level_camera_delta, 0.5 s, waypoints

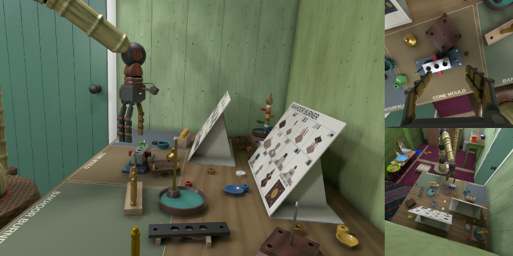R -199 247 925, 0 100 1, -29 1 -96, 93. Base. Camera 374, 1 22 97, 100 -6 0

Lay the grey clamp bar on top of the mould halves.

R495468391499570500461 B500500500
